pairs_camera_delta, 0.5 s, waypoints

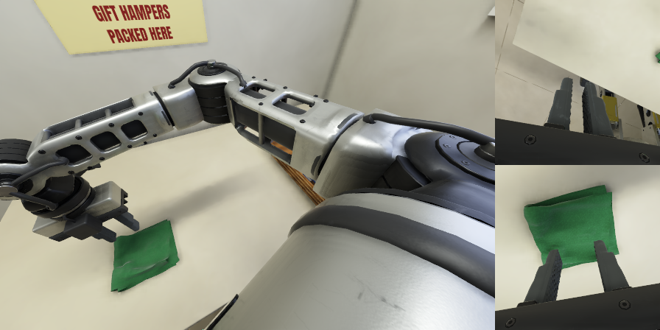R -276 144 364, 10 67 74, 88 -40 25, 38. L -427 248 133, 0 70 71, 75 -47 46, 14. Base. Head -43 46. Camera 471, 0 -70 -72

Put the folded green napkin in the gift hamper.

R: position x=-43 y=+40 z=-6 rotation rx=+0.5 ry=+0.0 rz=+0.0 | L: position x=+0 y=+0 z=+0 | head pan=+0.1 tilt=+0.0
